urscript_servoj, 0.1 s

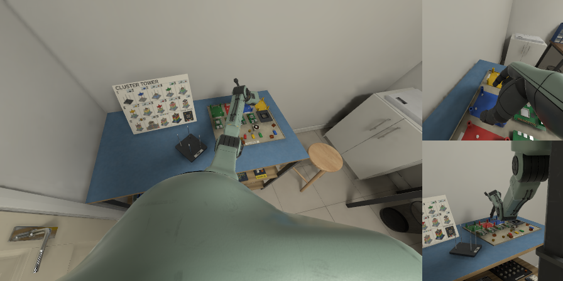R joints 26 45 53 -25 -60 78, 795 -413 65, 48 0 -88, 0 -100 0, 51, tips 19 8 149, 19 104 150, 8 53 89, -13 48 80. Torso joints 646. Base. Camera 97 -14 761, 52 -11 -85, -20 -98 0
servoj([0.4592, 0.7807, 0.9267, -0.4401, -1.0402, 1.3693])
rq_move(141)
set_thumb([0.019, 0.008, 0.149])
set_index([0.019, 0.104, 0.150])
set_middle([0.008, 0.053, 0.089])
set_ring([-0.013, 0.048, 0.080])
set_torso([0.646])
set_base([0.000, 0.000, 0.0000])

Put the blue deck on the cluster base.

servoj([0.4581, 0.7826, 0.9103, -0.4444, -1.0313, 1.3754])
set_thumb([0.019, 0.008, 0.148])
set_base([0.000, 0.000, 0.0001])
